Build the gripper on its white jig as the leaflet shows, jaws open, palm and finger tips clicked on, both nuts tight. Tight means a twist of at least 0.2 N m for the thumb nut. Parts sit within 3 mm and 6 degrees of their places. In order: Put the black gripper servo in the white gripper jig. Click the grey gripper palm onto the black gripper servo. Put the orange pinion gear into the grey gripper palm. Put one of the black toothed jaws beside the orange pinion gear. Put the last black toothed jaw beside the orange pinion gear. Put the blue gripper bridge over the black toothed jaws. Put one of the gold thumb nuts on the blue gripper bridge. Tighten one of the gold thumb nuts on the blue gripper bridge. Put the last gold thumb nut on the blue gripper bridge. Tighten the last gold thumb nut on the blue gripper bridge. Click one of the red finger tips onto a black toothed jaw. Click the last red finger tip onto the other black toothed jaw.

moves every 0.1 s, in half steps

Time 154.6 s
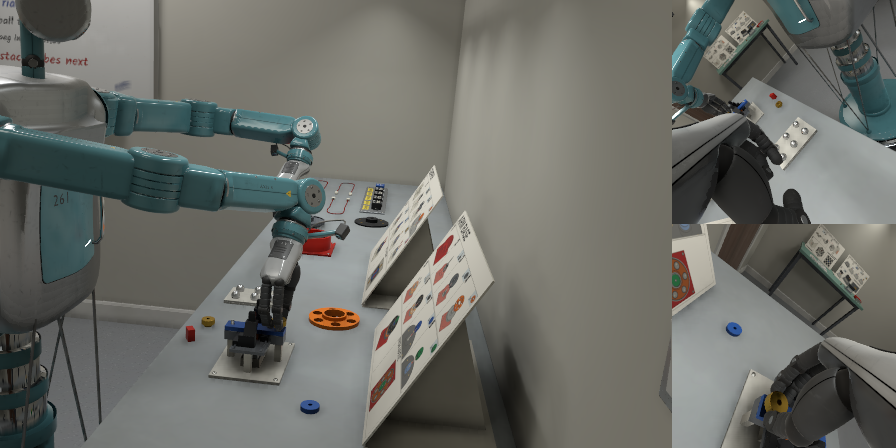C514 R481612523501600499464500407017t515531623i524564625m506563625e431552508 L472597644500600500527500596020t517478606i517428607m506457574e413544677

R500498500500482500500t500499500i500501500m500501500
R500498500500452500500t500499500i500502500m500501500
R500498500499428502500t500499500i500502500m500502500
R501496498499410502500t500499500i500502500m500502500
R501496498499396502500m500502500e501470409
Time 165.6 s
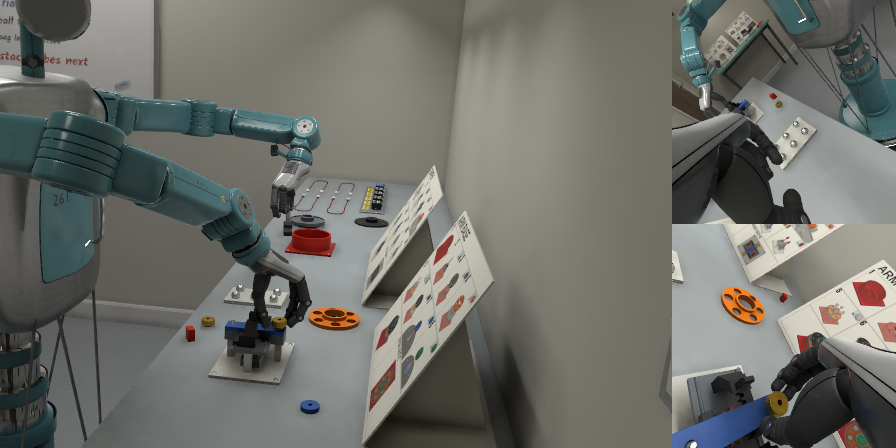C514 R480612523499600499585501552028t515525624i524568626m507568625e421534456 L472597644500600500527500596020t517478606i517428607m506457574e413544677

R504498499503470499500
hold
hold
hold
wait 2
R500502500
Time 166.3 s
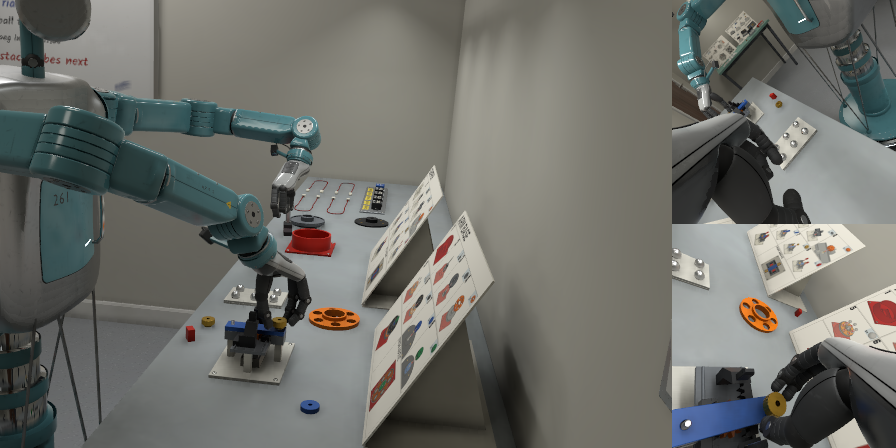C514 R481612523500600500578500563028t515525624i524568626m507568625e421534456 L472597644500600500527500596020t517478606i517428607m506457574e413544677

hold
R499502502
hold
hold
Ri499497499m500499500
R500500500500504500500t500504500i499494499m500495500
